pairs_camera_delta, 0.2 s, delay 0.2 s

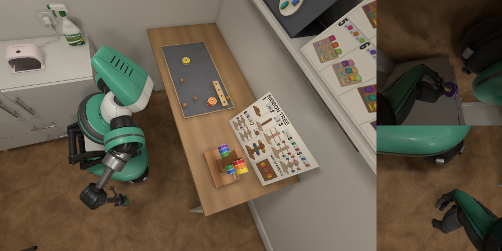R -531 594 1362, -60 67 44, 48 -14 86, 30, tips 15 24 125, 24 69 126, 6 69 125, -10 40 66, -21 39 59. L -592 -140 1702, -78 54 -31, 28 -15 -95, 0, tips 17 -41 123, 24 -54 125, 5 -55 125, -10 -43 56, -22 -42 51. Base. Camera 1783, 13 -42 -90

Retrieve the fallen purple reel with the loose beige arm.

R: position x=+0 y=+0 z=+0 grip=+1 thumb thumb_x=+0 thumb_y=+0 thumb_z=+0 ring ring_x=+0 ring_y=+0 ring_z=+0 little little_x=+0 little_y=+0 little_z=+0 | L: position x=+52 y=-14 z=-34 rotation rx=-7.9 ry=-2.8 rz=-6.9 thumb thumb_x=+1 thumb_y=-16 thumb_z=-7 index index_x=-3 index_y=+8 index_z=-3 middle middle_x=+0 middle_y=+8 middle_z=-4 ring ring_x=+0 ring_y=+0 ring_z=+0 little little_x=+0 little_y=+0 little_z=+0
